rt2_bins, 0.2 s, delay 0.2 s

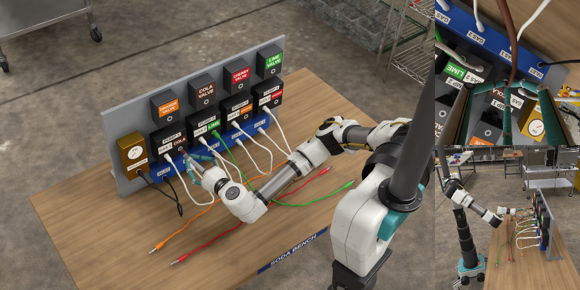R 678 -56 169, 95 -21 -25, 22 98 0, 6, tips 0 -12 200, 7 5 199, -6 4 199. Base. Camera -214 737 1492, 47 -50 -73, -73 -68 -1

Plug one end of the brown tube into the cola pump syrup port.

0 129 128 128 128 128 128 255 128 126 128 126 127 128 128 128 128 128 128 128
